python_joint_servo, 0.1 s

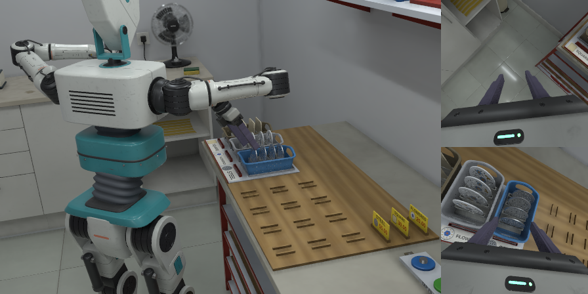R joints 91 51 -105 127 -120 101 116, 413 -303 936, 26 -44 -86, -65 -74 18, 90. L joints 125 64 -121 120 -97 69 56, 489 290 1040, 42 0 -91, 0 -100 0, 60. Torso joints 400. Base. Camera -1221 -1027 1665, 82 43 -38, 44 -90 -7
right.servo_j([1.585, 0.891, -1.835, 2.223, -2.091, 1.763, 2.020])
right.gripper.move(0.090)
left.servo_j([2.180, 1.119, -2.109, 2.101, -1.700, 1.203, 0.985])
left.gripper.move(0.060)
torso.move(0.400)
base.move(0.000, 0.000, 0.000)

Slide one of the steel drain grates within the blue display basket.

right.servo_j([1.644, 1.046, -1.823, 2.206, -2.047, 1.619, 1.590])
